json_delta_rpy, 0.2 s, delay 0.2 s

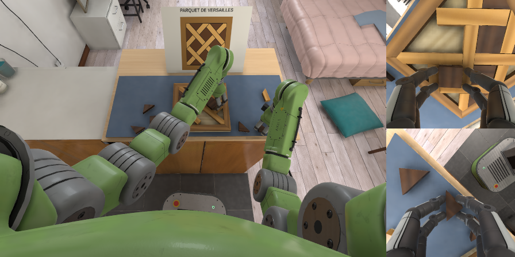R 475 -277 33, 0 1 -100, -77 64 1, 16, tips 19 -16 147, 18 17 147, -18 18 146, -18 -17 147. L 573 -38 61, 0 1 -100, 63 77 1, 49, tips 18 33 146, 18 -32 147, -18 -32 147, -18 33 147. Base. Head 5 64. Camera 95 4 755, 43 4 -90, 9 -100 0

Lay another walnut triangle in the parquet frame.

{"right": {"position": {"x": 0.6, "y": 0.8, "z": 11.9}, "grip": 0.00, "thumb": {"thumb_x": 0.2, "thumb_y": 6.4, "thumb_z": -2.7}, "index": {"index_x": 0.0, "index_y": -9.6, "index_z": -3.6}, "middle": {"middle_x": 0.0, "middle_y": -7.4, "middle_z": -3.5}, "ring": {"ring_x": 0.0, "ring_y": 7.1, "ring_z": -3.9}}, "left": {"position": {"x": -16.9, "y": 37.2, "z": 1.9}, "rotation": {"roll": 0.3, "pitch": 0.0, "yaw": -5.8}, "grip": 0.45}}
